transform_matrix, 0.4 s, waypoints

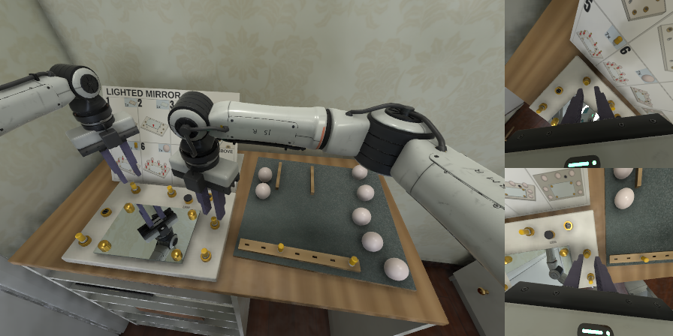R 457 21 917, 0 0 -100, -56 -83 0, 27. L 618 244 925, 0 0 -100, 58 -81 0, 27. Base. Head -11 44. Camera 151 -15 1347, 71 -14 -70, -19 -98 0
right matrix: 0.825 -0.565 0.002 0.457 -0.565 -0.825 0.001 0.021 0.001 -0.002 -1.000 0.917; gripper: 0.027
left matrix: 0.811 0.585 -0.001 0.618 0.585 -0.811 0.000 0.244 -0.001 -0.001 -1.000 0.925; gripper: 0.027
base: 0.000 0.000 0.000
head: -0.191 0.769

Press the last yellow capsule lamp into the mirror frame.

right matrix: 0.698 -0.716 -0.003 0.405 -0.716 -0.698 0.000 -0.080 -0.003 0.002 -1.000 0.930
left matrix: 0.857 0.515 -0.002 0.530 0.515 -0.857 0.002 0.116 -0.001 -0.003 -1.000 0.930
